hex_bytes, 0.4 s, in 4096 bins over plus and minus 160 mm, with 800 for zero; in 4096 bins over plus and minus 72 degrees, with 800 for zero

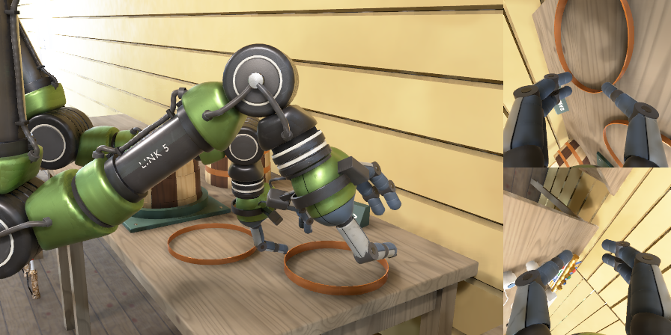R 161 236 583, 70 59 41, 8 -64 77, 43, tips 0 -31 145, 12 30 147, -12 30 147. L 82 409 950, 63 71 32, -68 70 -21, 43, tips 0 30 145, 12 -30 147, -12 -30 146. Base. Camera 481, 0 27 96, 100 0 0

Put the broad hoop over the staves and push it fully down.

9579D09C878A9784A9A8480080080080080080080080080071B6B08D57D96503F7A69800800800800800800800800800800800800
